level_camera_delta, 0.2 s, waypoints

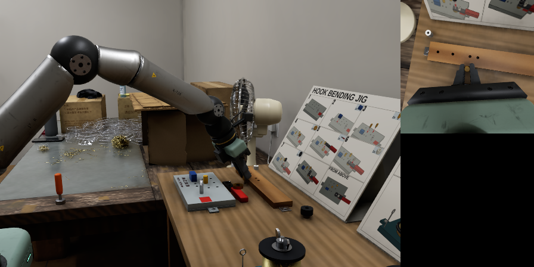R 124 342 1014, 45 86 22, 44 0 -90, 11. Base. Camera 374, 0 21 98, 100 1 0

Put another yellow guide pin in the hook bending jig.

R500494500500500500489 B500500500
